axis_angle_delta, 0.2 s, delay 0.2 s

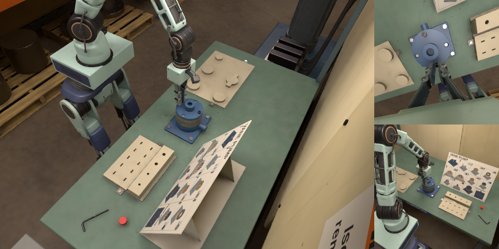R 421 46 127, 0 0 -100, -11 -99 0, 10. Base. Camera 809 -616 924, -29 55 -78, 86 51 4

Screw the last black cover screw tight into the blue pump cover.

position: -0.1 0.0 0.0; rotation: 0.00 0.00 -1.00 49.1; gripper: 0.0
base: 0.0 0.0 0.0
